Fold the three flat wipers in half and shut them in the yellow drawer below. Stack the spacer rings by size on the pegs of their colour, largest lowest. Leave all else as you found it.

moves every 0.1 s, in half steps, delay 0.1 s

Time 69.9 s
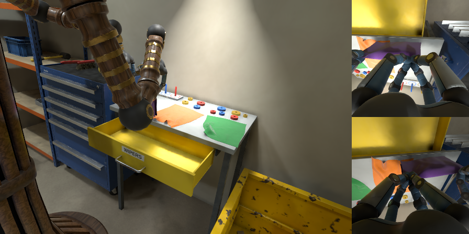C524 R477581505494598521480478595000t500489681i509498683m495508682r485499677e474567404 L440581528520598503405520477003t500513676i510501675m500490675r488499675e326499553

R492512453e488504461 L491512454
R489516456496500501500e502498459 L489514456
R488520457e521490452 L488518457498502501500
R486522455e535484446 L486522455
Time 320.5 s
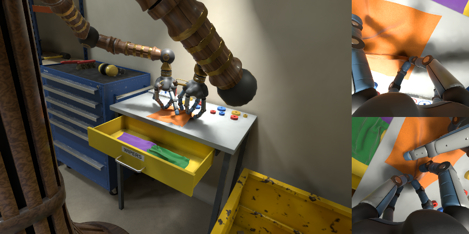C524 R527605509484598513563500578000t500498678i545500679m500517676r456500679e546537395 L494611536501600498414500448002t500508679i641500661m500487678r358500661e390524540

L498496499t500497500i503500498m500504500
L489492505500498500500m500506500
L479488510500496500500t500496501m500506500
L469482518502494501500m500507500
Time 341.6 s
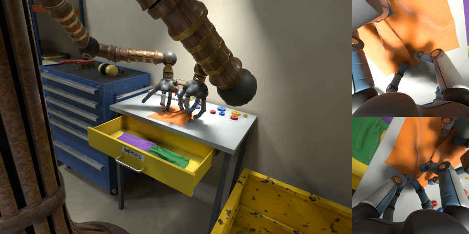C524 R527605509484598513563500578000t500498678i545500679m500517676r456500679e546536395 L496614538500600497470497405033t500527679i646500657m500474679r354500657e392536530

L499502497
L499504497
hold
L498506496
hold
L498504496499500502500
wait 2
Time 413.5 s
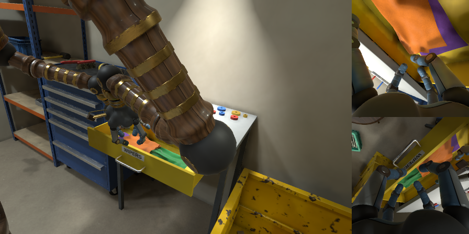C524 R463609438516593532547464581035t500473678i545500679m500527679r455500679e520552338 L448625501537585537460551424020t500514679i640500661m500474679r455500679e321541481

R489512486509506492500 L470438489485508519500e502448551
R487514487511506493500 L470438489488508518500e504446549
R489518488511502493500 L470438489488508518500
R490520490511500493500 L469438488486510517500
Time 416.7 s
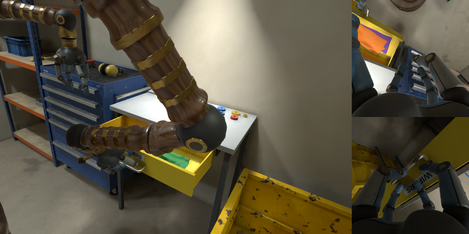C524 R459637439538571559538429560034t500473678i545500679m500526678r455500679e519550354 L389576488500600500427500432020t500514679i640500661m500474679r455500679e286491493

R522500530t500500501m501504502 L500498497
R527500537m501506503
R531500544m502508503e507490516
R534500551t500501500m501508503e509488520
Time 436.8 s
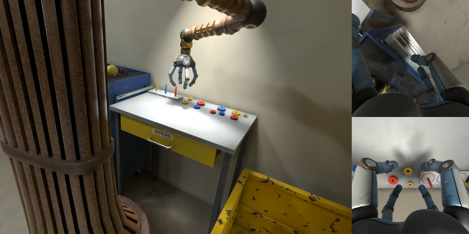C524 R520584569500600500478500598084t500444678i548500678m500548678r453500678e578484488 L362576563500600500457500410020t500514679i640500661m500474679r455500679e265490528

R535508497t500503501e504498491
R535508497e504498491
R536510498e504500491
R534512499
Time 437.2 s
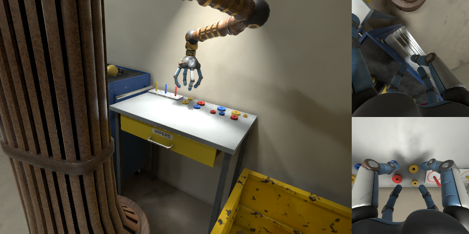C524 R527586569500600500478500598084t500448679i552500679m500551679r449500679e579484484 L362576563500600500457500410020t500514679i640500661m500474679r455500679e265490528

R534510499
R532510500500500500500
R535512501
R535512501
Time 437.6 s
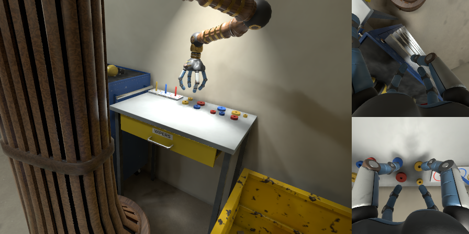C524 R535589570500600500478500597084t500448679i552500679m500551679r449500679e580485482 L362576563500600500457500410020t500514679i640500661m500474679r455500679e265491528

R533512502
R529514502
R527518503e497504504
R526520501
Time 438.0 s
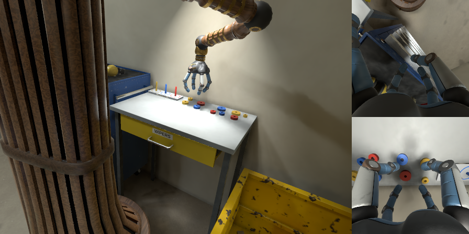C524 R542592571500600500478500598084t500448679i552500679m500551679r449500679e580486480 L362576563500600500457500410020t500514679i640500661m500474679r455500679e265491528

R524520502
R520522503
R518524504
R518526504
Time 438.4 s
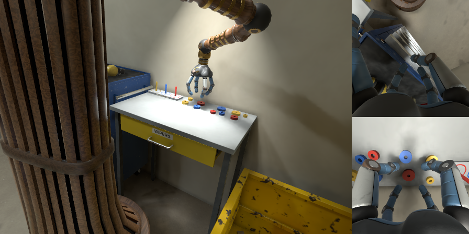C524 R547597572500600500478500598084t500448679i552500679m500551679r449500679e580488480 L362576563500600500457500410020t500514679i640500661m500474679r455500679e265491528

R514522504
R507516501
hold
R502500499
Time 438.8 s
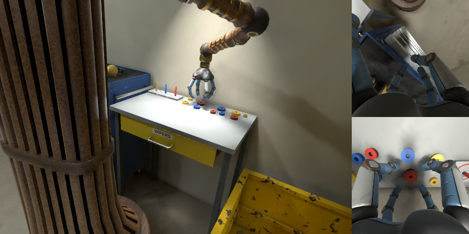C524 R550602573500600500478500598084t500448679i552500679m500551679r449500679e579491481 L362576563500600500457500410020t500514679i640500661m500474679r455500679e265491528

R500498500
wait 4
R499498498
hold
hold
R500502500
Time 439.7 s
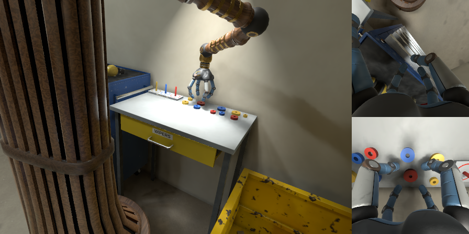C524 R550602573500600500478500598084t500448679i552500679m500551679r449500679e579491481 L362576563500600500457500410020t500514679i640500661m500474679r455500679e265491528

R502510503
R503518505
R507520508e491508517
R507522508
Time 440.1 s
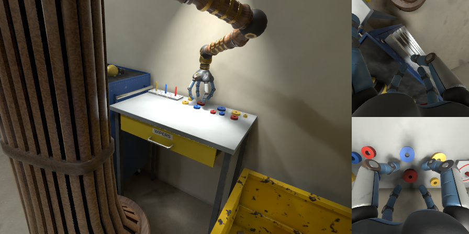C524 R550605574500600500478500597084t500448679i552500679m500551679r449500679e578493482 L362576563500600500457500410020t500514679i640500661m500474679r455500679e265491528

R507524508
R502526503500500500500
R501524502
R500518500
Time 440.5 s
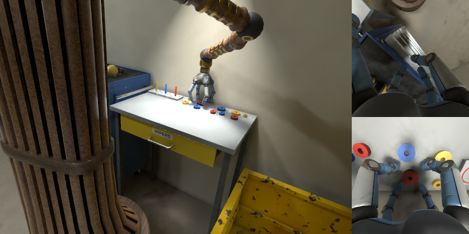C524 R551611576500600499478501598084t500448679i552500679m500551679r449500679e576496484 L362576563500600500457500410020t500514679i640500661m500474679r455500679e265490528

R502514499
hold
hold
hold
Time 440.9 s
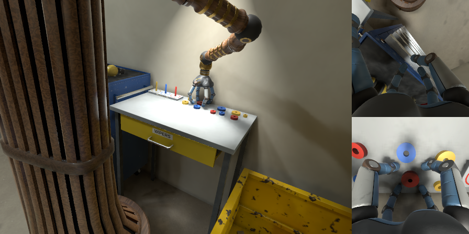C524 R552613576500600500478500598084t500448679i552500679m500551679r449500679e575498485 L362576563500600500457500410020t500514679i640500661m500474679r455500679e265490528

R499500498
R499502498
R499502498
R501502497
R501504497
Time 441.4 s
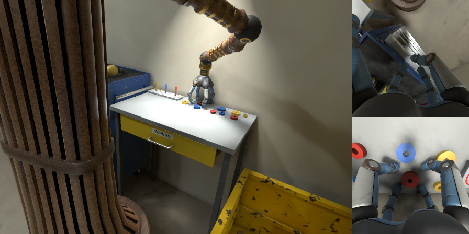C524 R551614576500600500478500598084t500448679i552500679m500551679r449500679e575498485 L362576563500600500457500410020t500514679i640500661m500474679r455500679e265490528

R501504497
R499498498
hold
hold
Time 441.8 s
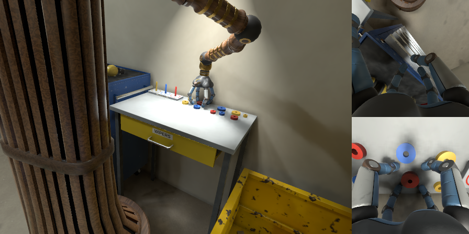C524 R551614576500600500478500598084t500448679i552500679m500551679r449500679e575499485 L362576563500600500457500410020t500514679i640500661m500474679r455500679e265490528

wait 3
R501500497t500503500i497500500m500497500r503500500
Rt500505500i495500500m500495500r505500500
Rt500505500r505500500
Rt500505500i495500500m500495500r505500500
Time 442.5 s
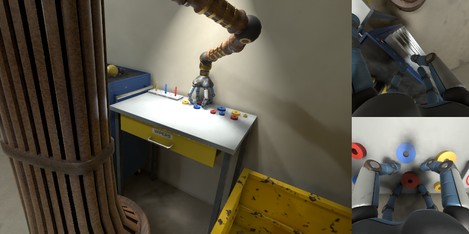C524 R551614576500600500478500598077t500452679i549500679m500548679r451500679e575499485 L362576563500600500457500410020t500514679i640500661m500474679r455500679e265490528

Rt500505500i495500500m500495500r506500500
Rt500505500i495500500m500495500
Rt500505500i494500500m500495500r506500500
Rt500505500i494500500m500495500r506500500
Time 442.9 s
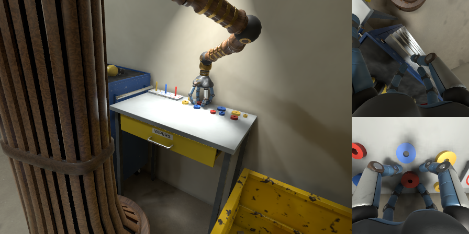C524 R551614576500600500478500598065t500458679i544500679m500542679r456500679e575499485 L362576563500600500457500410020t500514679i640500661m500474679r455500679e265490528

Rt500505500i494500500m500495500r506500500
Rt500505500i494500500m500495500r506500500
Rt500505500i494500500m500501500r502500499
R498502497t500505500i494500500m499501500
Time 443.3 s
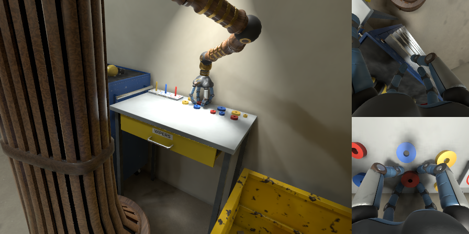C524 R552614576501600500478500598055t500465679i537500679m501539679r459499680e575499485 L362576563500600500457500410020t500514679i640500661m500474679r455500679e265490528

Rt500505500i494500500
Rt500505500i494500500
Rt500505500i494500500
Rt500500499i493500500
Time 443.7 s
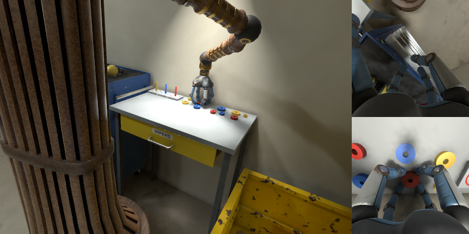C524 R551614576500600500478500598051t500470679i533500680m500540679r460499679e575499485 L362576563500600500457500410020t500514679i640500661m500474679r455500679e265490528

Rt500499500i492500499
Ri492500499
Ri491500498
Rt500503499i493500497m500494498r505501499
Rt500507497i488500494m500488496r511501497
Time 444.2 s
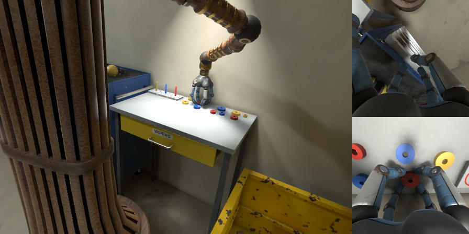C524 R551614576499600500478500598052t500470679i529500681m500541680r460499679e575499485 L362576563500600500457500410020t500514679i640500661m500474679r455500679e265490528

Rt500510495i483500491m500483494r516500494
Rm500484494
Ri484501492
hold
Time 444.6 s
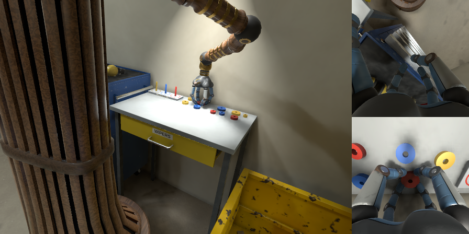C524 R551614576500600500478500598047t500472678i527499679m500538679r461499679e575499485 L362576563500600500457500410020t500514679i640500661m500474679r455500679e265490528

hold
R503496498
R503492498
R501486497
R499480498
R499476498
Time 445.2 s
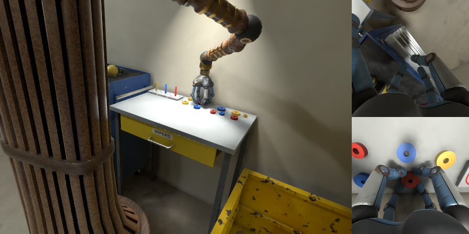C524 R552613576500600500478500598047t500472678i527499679m500538679r461499679e575498484 L362576563500600500457500410020t500514679i640500661m500474679r455500679e265490528

R497478499
R499486498
R499494498
hold
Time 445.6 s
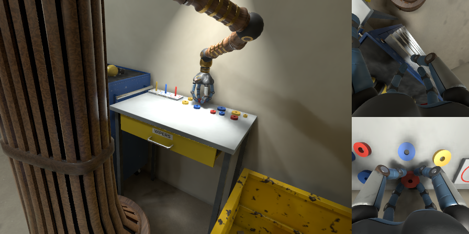C524 R552609576500600500478500598047t500472678i527499679m500538679r461499679e576496484 L362576563500600500457500410020t500514679i640500661m500474679r455500679e265490528

hold
R496486500
R491472500
R487458501i484502493m499485494r515501494
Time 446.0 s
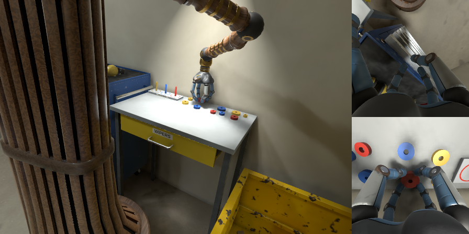C524 R551607576500600500478500598047t500472678i527499679m500538679r461499679e576496484 L362576563500600500457500410020t500514679i640500661m500474679r455500679e265490528

R481452504e504472511
R474454507
R468460513
R459468516
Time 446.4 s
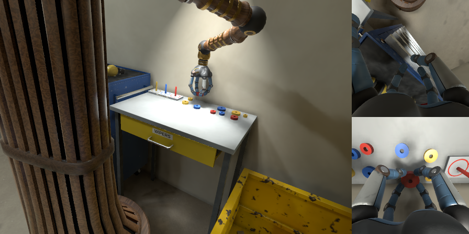C524 R546598578500600500478500598047t500472678i527499679m500538679r461499679e577490485 L362576563500600500457500410020t500514679i640500661m500474679r455500679e265490528

R455476518
R452480520e484496537
R449480524e481496540
R449482524e480498541
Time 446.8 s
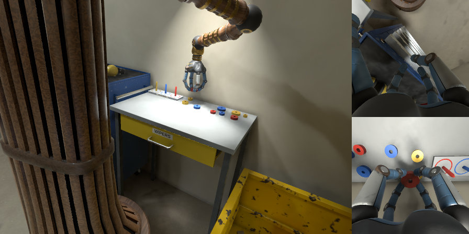C524 R536593583500600500478500598047t500472678i527499679m500538679r461499679e575489491 L362576563500600500457500410020t500514679i640500661m500474679r455500679e265490528

R450484521e480496539
R451484523e479498539
R451488523e475502541
R450494526e474504540
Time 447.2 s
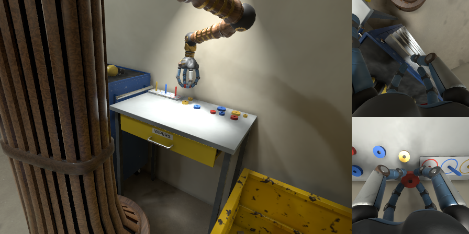C524 R525590588500600500478501598047t500472678i527499679m500538679r461499679e571488499 L362576563500600500457500410020t500514679i640500661m500474679r455500679e265490528

R451496527e471506542
R451500527t500507497i485503493r516501494e467510544
R453502526e468508541
R461502520
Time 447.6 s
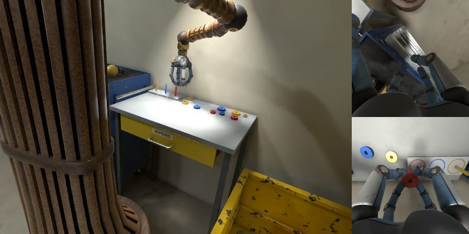C524 R514590595500600499478501598047t500472678i527500679m500538679r461499679e565489507 L362576563500600500457500410020t500514679i640500661m500474679r455500679e265490528

R474500515
R487498505
R497498499
hold
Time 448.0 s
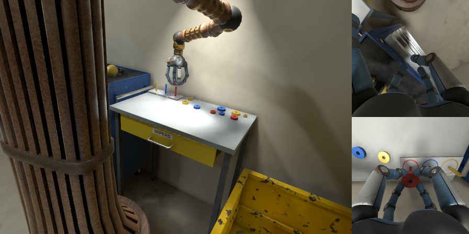C524 R509590598500600499478501598047t500472678i527500679m500538679r461499679e561490512 L362576563500600500457500410020t500514679i640500661m500474679r455500679e265490528

hold
R501498497
hold
R501500497
R501506497
R501510497
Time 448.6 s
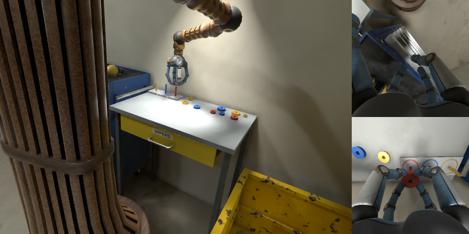C524 R509590598500600500478500598047t500472678i527500679m500538679r461499679e561490512 L362576563500600500457500410020t500514679i640500661m500474679r455500679e265490528

R501510497
R503508496
R501508497
R501510497
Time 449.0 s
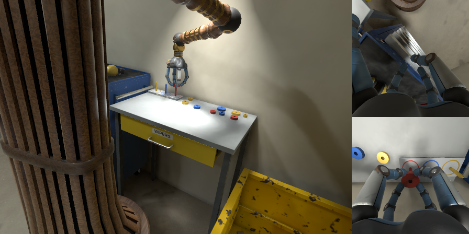C524 R509593598500600500478500598047t500472678i527500679m500538679r461499679e561491512 L362576563500600500457500410020t500514679i640500661m500474679r455500679e265490528

R501510497
R501510497
R501510497
R501510497m499484493r516502493
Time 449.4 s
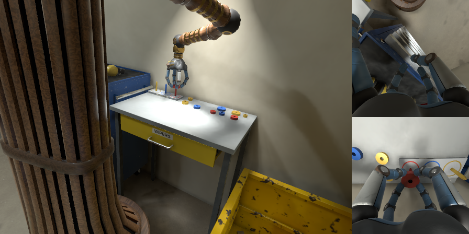C524 R509595598500600500478500598047t500472678i527500679m500538679r461499679e560493512 L362576563500600500457500410020t500514679i640500661m500474679r455500679e265490528

R501508497
R501510497e494502506
R501510497
R501508497
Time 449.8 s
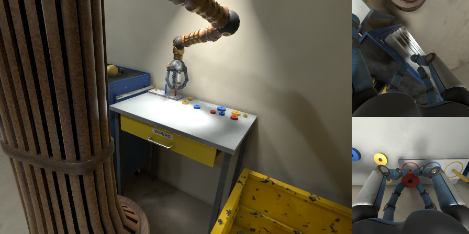C524 R509598598500600500478500598047t500472678i527500679m500538679r461500678e560494513 L362576563500600500457500410020t500514679i640500661m500474679r455500679e265490528

R501508497
R501508497
R501510497
R502510499
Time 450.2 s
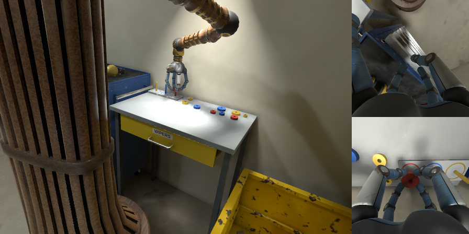C524 R509600598500600500478500598047t500472678i527500679m500538679r461500678e559495513 L362576563500600500457500410020t500514679i640500661m500474679r455500679e265490528

R501510497
R501510497
R501510497
R501508497
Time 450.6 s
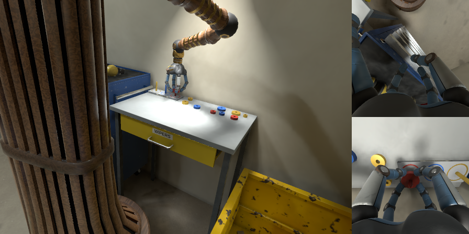C524 R509602598500600500478500598047t500472678i527500679m500538679r461500678e558497513 L362576563500600500457500410020t500514679i640500661m500474679r455500679e265490528

R501508497
R503510496
R503510496
R501510497
